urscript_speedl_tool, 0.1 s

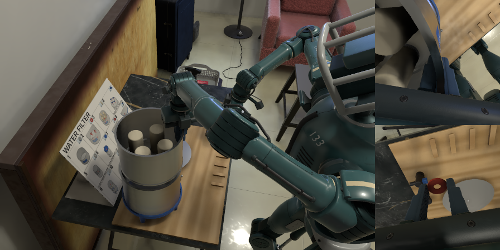R 191 907 998, -21 98 4, -18 0 -98, 29. L 2 763 755, 0 100 0, 94 0 33, 7. Base. Camera 1836, 2 69 73, 100 -3 0

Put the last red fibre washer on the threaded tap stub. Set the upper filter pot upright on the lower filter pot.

speedl(in_tool([0.000, 0.000, 0.000, 0.00, 0.00, 0.00]), a=5) # right
rq_move(255) # right
speedl(in_tool([-0.001, -0.009, 0.030, 0.08, -0.03, 0.07]), a=5) # left
rq_move(255) # left
set_base([0.000, 0.000, 0.00])
